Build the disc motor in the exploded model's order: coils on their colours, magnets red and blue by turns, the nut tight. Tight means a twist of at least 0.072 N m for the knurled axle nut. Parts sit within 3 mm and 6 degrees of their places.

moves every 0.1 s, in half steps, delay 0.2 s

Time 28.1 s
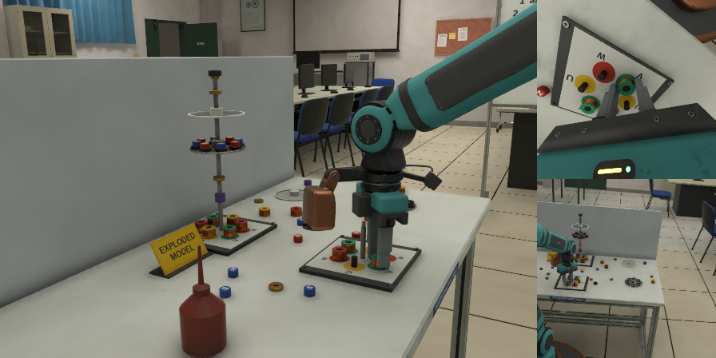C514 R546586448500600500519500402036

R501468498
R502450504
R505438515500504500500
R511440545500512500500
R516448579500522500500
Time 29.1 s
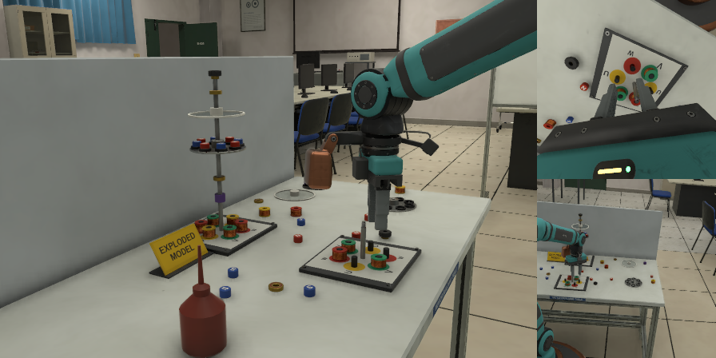C514 R548573467500600499501499400034

R468508649503548499500
R454512644503548499500
R441516638501548498500
R427518631500548500500
R417520625502546501500
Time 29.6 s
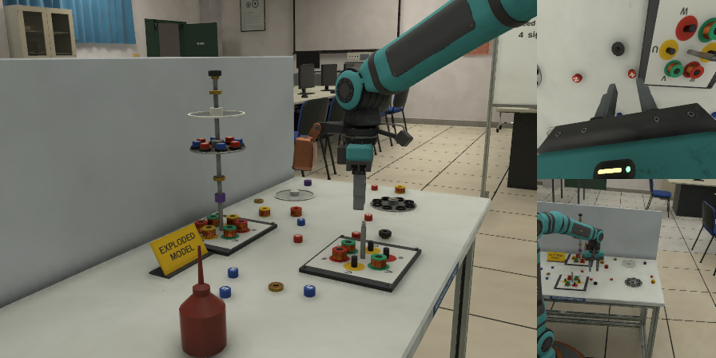C514 R543574496500600500469500405034

R407522614502546501500
R402524603503542499500
R406522587503538499500
R417520570502530501500
R435516549502522501500
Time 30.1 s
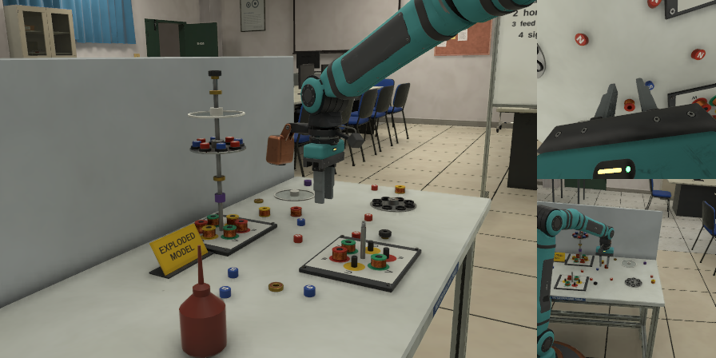C514 R526578520500600499441500419034

R456514531502514501500
R473508516502508501500
hold
hold
R498498499
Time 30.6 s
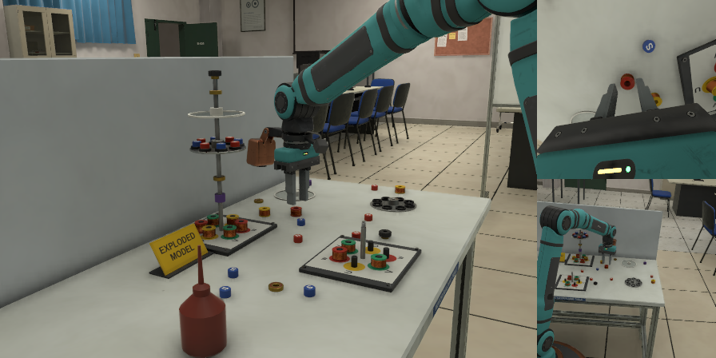C514 R515582529500600500431500427034

hold
R501498498500500500500
R501500498
R501508498
R501518498
R501524498
R502526497
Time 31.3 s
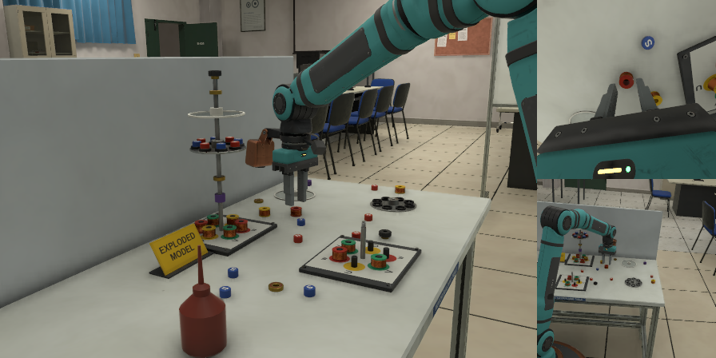C514 R515583529500600500431500428034

R500522496
R500516496
hold
hold
hold
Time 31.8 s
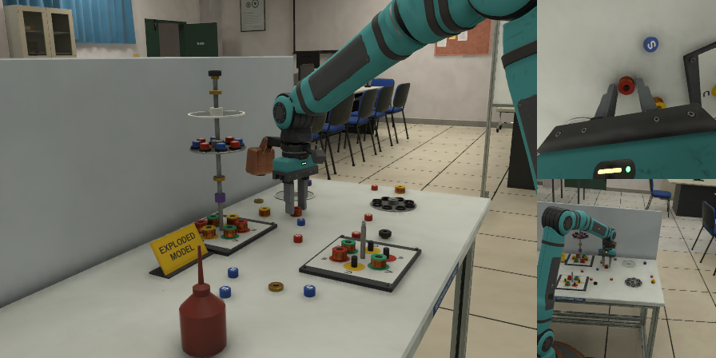C514 R515587529500600500431500428034

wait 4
R499496497
hold
hold
R501496498500500500487
hold
hold
hold
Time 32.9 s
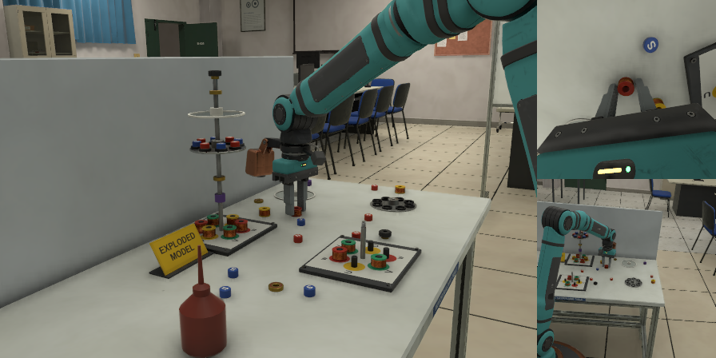C514 R515588529500600500431500428026

R499490497500500500492
R499478497
R507466485500502500500
R517454466500506500500
R531448437500512500500
R546448411500516500500
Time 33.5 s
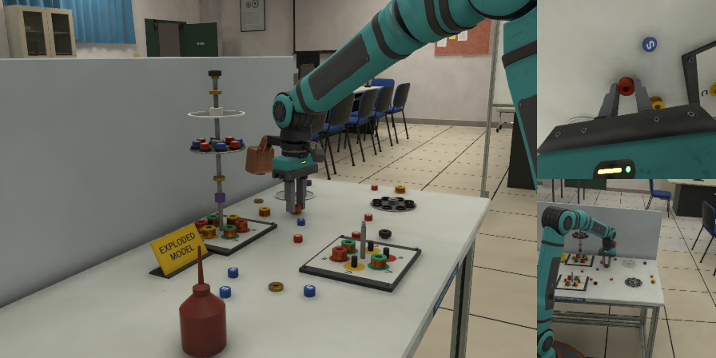C514 R515585528500600500431500428026

R555452390500520500500
R562458378500522500500
R565464373500524500500
R566470371500524500500
R565474370500524500500
